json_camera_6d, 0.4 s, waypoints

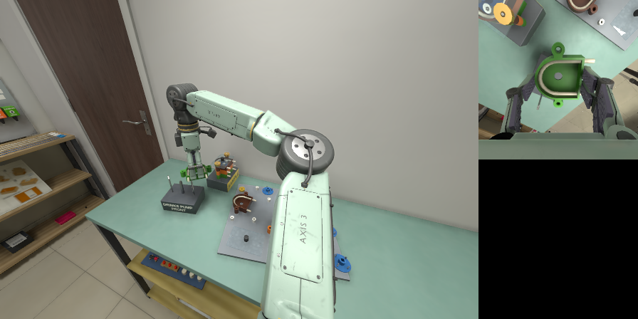R -158 31 582, 0 86 51, 31 49 -82, 73. Base. Camera 1315, 0 -86 -52
{"arm": {"position": [-0.158, 0.031, 0.582], "rotation": [0.952, -0.160, 0.263, 0.308, 0.488, -0.817], "gripper": 0.073}, "base": [0.000, 0.000, 0.000]}

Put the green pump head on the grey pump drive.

{"arm": {"position": [-0.227, 0.037, 0.590], "rotation": [0.993, 0.060, -0.097, -0.114, 0.516, -0.849], "gripper": 0.064}, "base": [0.000, 0.000, 0.000]}
